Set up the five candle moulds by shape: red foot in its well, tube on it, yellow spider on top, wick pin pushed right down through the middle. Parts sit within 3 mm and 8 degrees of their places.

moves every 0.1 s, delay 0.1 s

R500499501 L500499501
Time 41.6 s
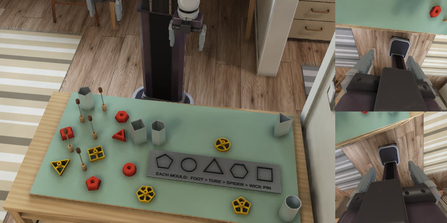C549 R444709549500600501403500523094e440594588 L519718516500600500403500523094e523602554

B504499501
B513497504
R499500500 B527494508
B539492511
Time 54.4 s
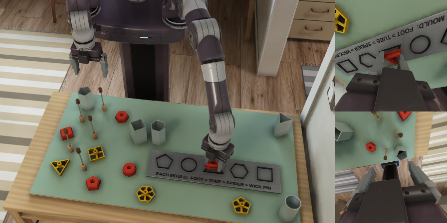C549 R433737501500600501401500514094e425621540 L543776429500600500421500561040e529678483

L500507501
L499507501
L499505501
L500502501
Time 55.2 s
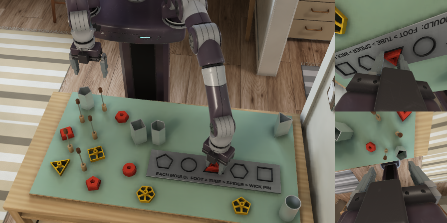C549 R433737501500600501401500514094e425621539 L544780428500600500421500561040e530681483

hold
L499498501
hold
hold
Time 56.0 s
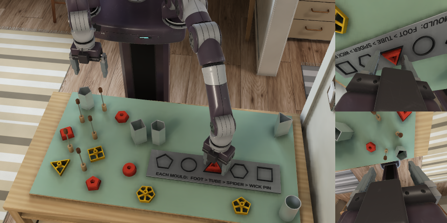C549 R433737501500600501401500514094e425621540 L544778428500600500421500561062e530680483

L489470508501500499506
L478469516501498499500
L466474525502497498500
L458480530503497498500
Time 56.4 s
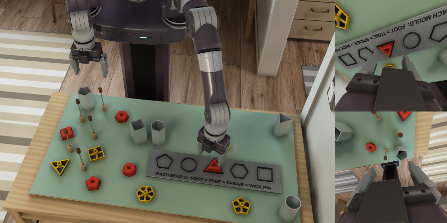C549 R433737501500600501401500514094e425621540 L538767433501600501420501560068e527668485

L455484532504497498500
L455487533504496498500
L454489533504496499500
L454491534504496499500
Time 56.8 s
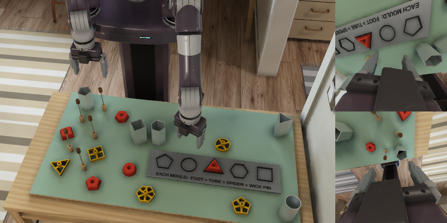C549 R433737501500600501401500514094e425621539 L519761446505600505417501556068e515654491

L454492534504497499500
L453493533504497498500
L453494533504496498500
L454495533504496499500
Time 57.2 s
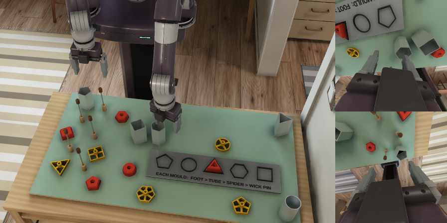C549 R433737501500600501401500514094e425621539 L500758459507599510414501552068e503647496

L454496534504496499500
L454498533504496499500
L454501533504496499500
L453505533504496499500
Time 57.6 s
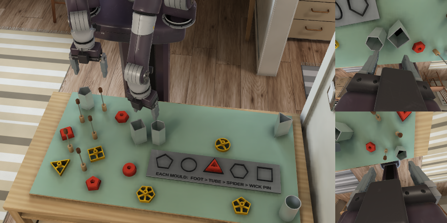C549 R432737501500600501401500514094e425621539 L481757472509598515411501546068e491644502

L454509533504497499500
L459516530504497500500
L465522526503497500500
L475525518502498500500
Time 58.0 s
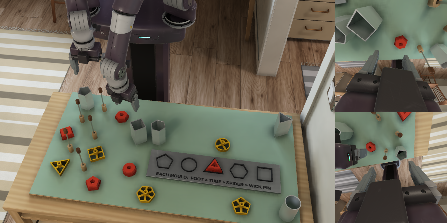C549 R432737501500600501401500514094e425621539 L463762485510597520409501542068e479647506

L486525511
L493519505501499501500
L497512503
L500506502
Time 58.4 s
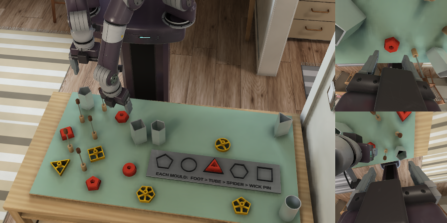C549 R432737501500600501401500514094e425621539 L457771489510597522409500541068e472655505

hold
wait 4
L501499500
hold
hold
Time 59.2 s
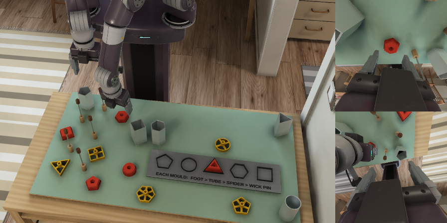C549 R432737501500600501401500514094e425621539 L457772489510597522409500541068e472656505

L501500501
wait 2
R496497500 L501503500
R490495499 L502509500
R478496497 L501515500
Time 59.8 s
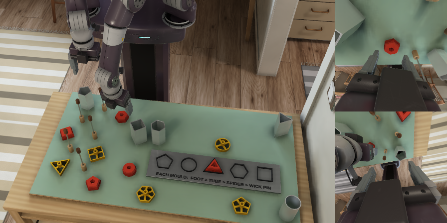C549 R431736501500600501401500514094e425621540 L458774489510597522409500541068e472657504

R467498494 L500518500
R457501492 L500515501
R451502491 L500509501499501500460
R449503490 L500504500499501500460
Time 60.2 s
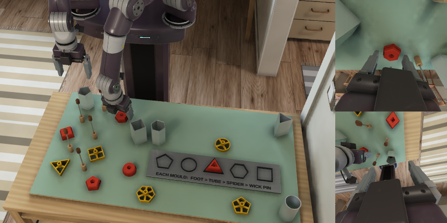C549 R416736498501600501401501514094e418621539 L458780489510597523409500541065e471662502

R449504490 L501502501500500500460
R448505490 L501501501500500500490
R448505490 L501501501500500500490
R448506490 L501501501500500500490
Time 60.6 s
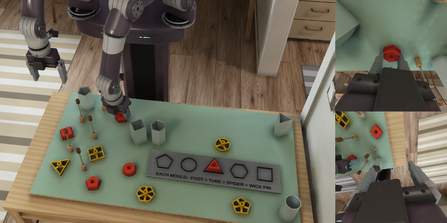C549 R395738494502600501401501514094e408624534 L458781489510597522409500541041e470663502

R448506490 L501500501
R451506491499501502500 L501495501
R456506492 L501487501
R464507494 L503472500
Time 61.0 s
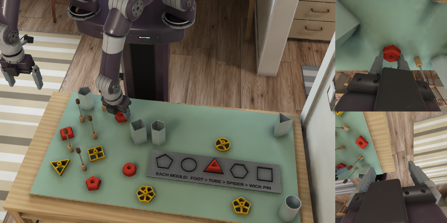C549 R373741489501600500401501515094e396630530 L458780489510597522409500541041e470663502

R473506495 L507461498500502500500
R483505497 L517455492500506500500
R491504499 L528455486500509500500
L538464481501512499500
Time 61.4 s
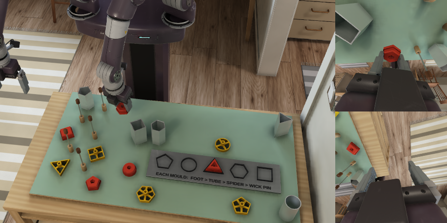C549 R363744487501600500401501515094e389635527 L462764486511597521411500546041e475651506

R501500500 L545474476501515499500
L549483473500517499500
L551490472499518499500
L551496472499518499500
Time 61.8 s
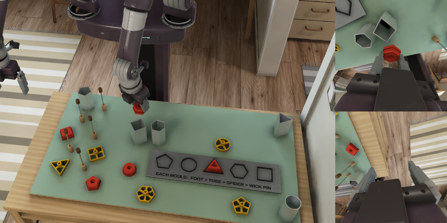C549 R363745487500600500401500515094e388635527 L481754475515597519424499565041e487643505

L551500471500518499500
L552503471500518499500
L553506471499518499500
L552508472499518499500
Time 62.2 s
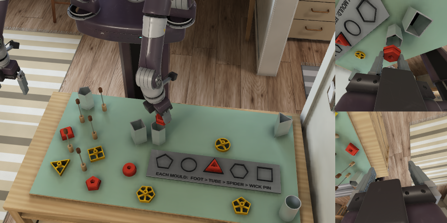C549 R363745487500600500401500515094e388635527 L502755463519597515443499582041e498645499

L551509471499518499500
L550509471499518500500
R500499501 L551510471499518500500
L551511471499517499500
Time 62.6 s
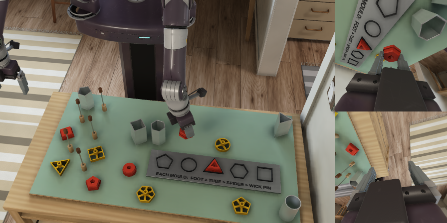C549 R363745487500600500401500515094e388635527 L522759451522597509465499594041e509650493

L550511471499517499500
L550512472499518499500
L549512472499518499500
L548514473499517499500
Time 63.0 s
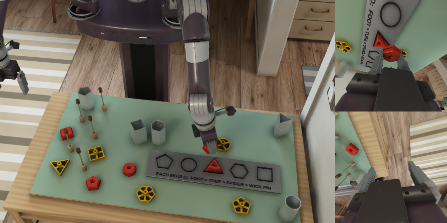C549 R363744487500600500401500515094e388635527 L543764439524597503490499599041e520659488

L544515475499515499500
L536514480499513500500
L527513485499510500500
L518511491499506499500
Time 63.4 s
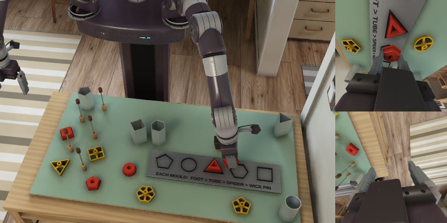C549 R363744487500600500401500515094e388635527 L559770429524597498510499599041e530672485

L509508496499503499500
L503504499
hold
L500499501
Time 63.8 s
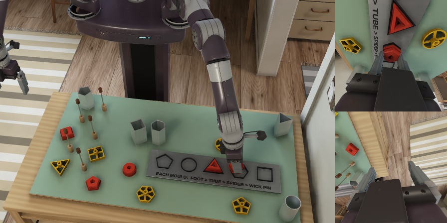C549 R363744487500600500401500515094e388635527 L563774427524597497514500599041e533678484

hold
hold
hold
hold
R500499502
hold
hold
R500499501
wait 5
L504501501500501500500
L508504500
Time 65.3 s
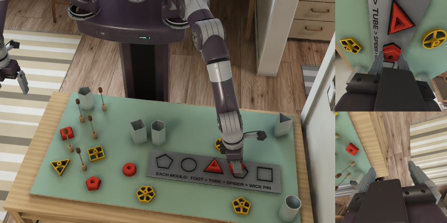C549 R363744487500600500401500515094e388635527 L563774427524597497514500599041e533678484

L508506500
L505507500
L502507501
L500507501
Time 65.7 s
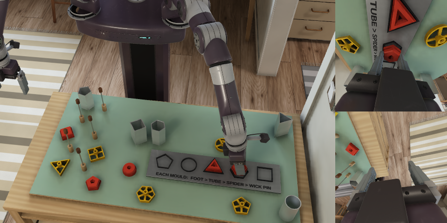C549 R363744487500600500401500515094e388635527 L566776426524597497515499599041e534682484

L500507501
L500505501
L500503501
hold
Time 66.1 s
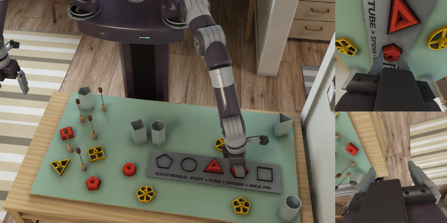C549 R363744487500600500401500515094e388635527 L566779426524597497515500599041e534684483

hold
L500502501500501500522
L500501501
hold
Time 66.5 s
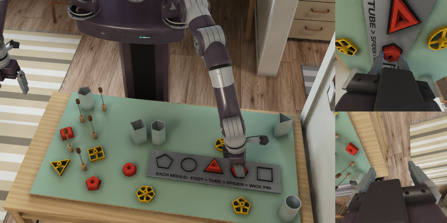C549 R363744487500600500401500515094e388635527 L566779426525597497515499599041e534685483

hold
L500497502
L500496502
L500492502
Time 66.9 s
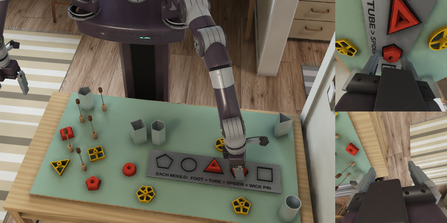C549 R363744487500600500401500515094e388635527 L566780426524597497516499599063e534684483

L499487501
L495479502500498501500
L487474505500495501500
L473474509500490502500
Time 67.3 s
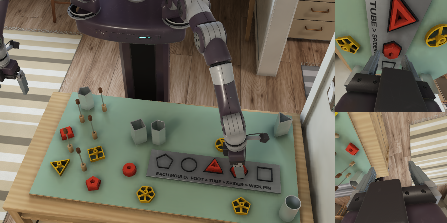C549 R363744487500600500401500515094e388635527 L565775427524597497515500599063e534680484

L459478513500485503500
L452482515500482503500
L450484515501481503500
L450485515500480504500
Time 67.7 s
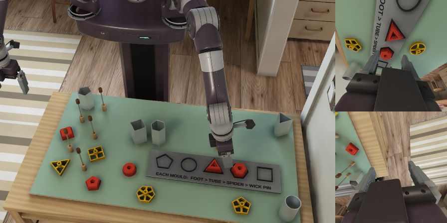C549 R363744487500600500401500515094e388635527 L550765431521598500495501600063e526667485

L450486515500480504500
L449487515500481504500
L448488515500481504500
L449488515499481504500
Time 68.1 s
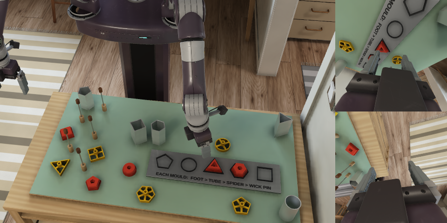C549 R363744487500600500401500515094e388635527 L529760437516599505468501595063e516659488

L449488515499480504500
L450488514499481504500
L450488514498481504500
Re500502499 L450489514498481503500e476486507
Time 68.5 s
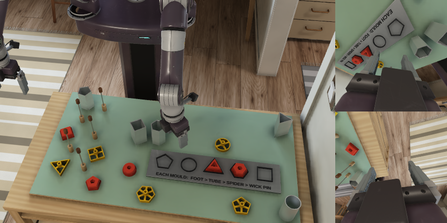C549 R362744487500600500401500515094e388635527 L508755442510599506443501582063e506652492

L450489514498481503500
L450489514498481503500
L450489513498481503500
L449489514498480503500
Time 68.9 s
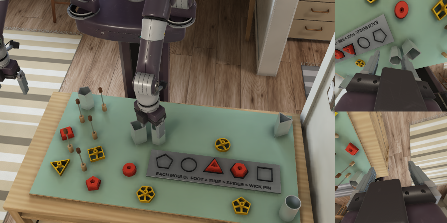C549 R362744487500600500401500515094e388635527 L487750447505600504423501563063e496646496

L450489514498480503500
L450489514497481502500
L450489513497481502500
L451489513497481502500
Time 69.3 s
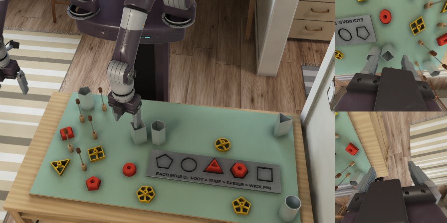C549 R362744487500600500401500515094e388635527 L466746453502600501408501539063e486643502

L451490513497481502500
L451492513497481501500
L452494513497481501500
L452498513497481501500
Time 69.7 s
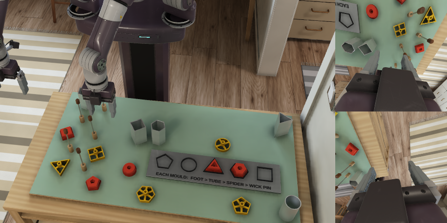C549 R362744487500600500401500515094e388635527 L445742458501600497401501512063e476643507

L453503513497481501500
L453510513496481501500
L454517512496482500500
L458528511497484500500
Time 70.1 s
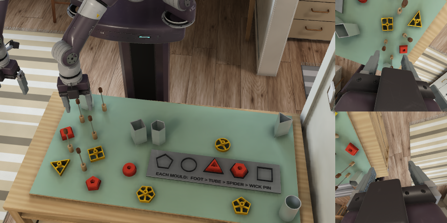C549 R362744487500600500401500515094e388635527 L425743463502600492401501484063e464649511

L464537510498486500500
L475543507498490501500
L484544504498494501500
L492539503499497501500
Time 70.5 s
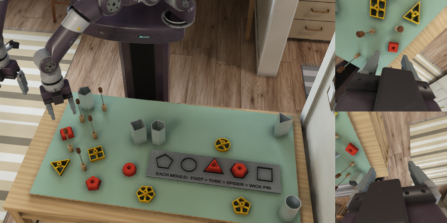C549 R362744487500600500401500515094e389635527 L409758467505599490407501464063e453666512

L497531502499498501500
L500522501
L501513501
L501505501
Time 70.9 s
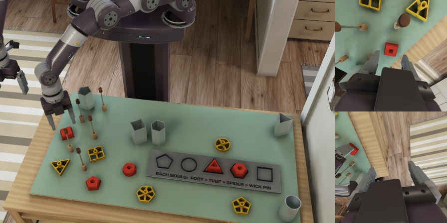C549 R362744487500600500401500515094e389635527 L407771468505599489408500460063e450678512

L501501501
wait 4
L502499501
hold
L502498501
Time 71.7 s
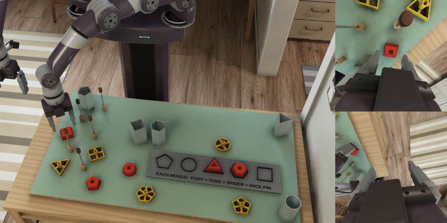C549 R362744487500600500401500515094e389635527 L407773468505599489408500460063e450679511

hold
hold
hold
L503503498
L504508496
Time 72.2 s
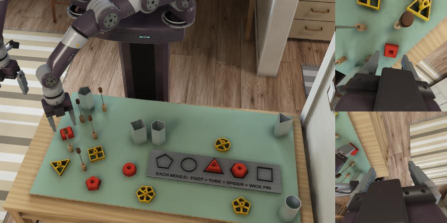C549 R362744487500600500401500515094e389635527 L407773468505599489408500460063e450679511

L504514497
L502518499
L501515501
L501510501500500500460
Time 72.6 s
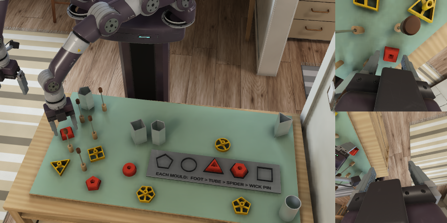C549 R362744487500600500401500515094e389635527 L408777466505599489408500460063e450684510

L501505501500500500460
L501502501500500500460
L501500501500500501462
hold
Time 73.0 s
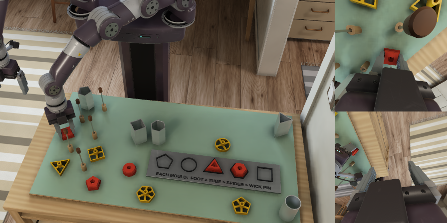C549 R362744487500600500401500515094e389635527 L408782466505599489408501460038e450687510

L501499501500500500500
hold
L501494501
L501488501
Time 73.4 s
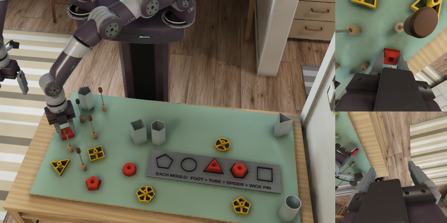C549 R362744487500600500401500515094e388635527 L408782466505599489408500460038e450687510

L502476501
L504465502
L508456502
L512452503
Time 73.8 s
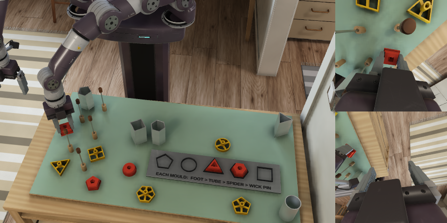C549 R362744487500600500401500515094e389635527 L408773466505599489408500460038e451678511

L516453505
L518458506
L516465505
L513473503
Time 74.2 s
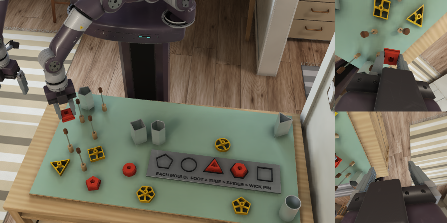C549 R362744487500600500401500515094e389635527 L413754468504599489408499461038e456660513

L510481502
L507488502
hold
hold
